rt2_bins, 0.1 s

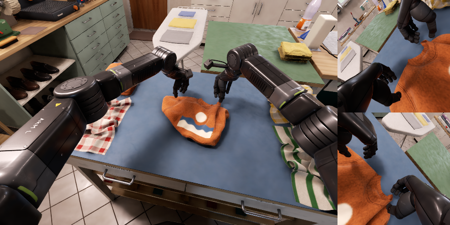R 642 -126 918, -27 -5 -96, 95 16 -27, 32, tips 15 23 124, 21 70 125, 4 70 125, -13 71 122, -28 73 109. L 666 51 903, -8 5 -100, -84 53 9, 35, tips 15 -22 125, 21 -71 125, 4 -72 125, -12 -72 122, -28 -74 110. Base. Head 9 46. Camera 89 12 1397, 67 10 -74, 15 -99 -1

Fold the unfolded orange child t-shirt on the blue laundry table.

0 127 128 126 128 128 128 170 128 128 128 128 128 128 128 128 128 128 128 128 128 128 128 129 128 126 128 128 128 163 128 128 128 128 128 128 128 128 128 128 128 128 128 128 128 128 128 128 128 128
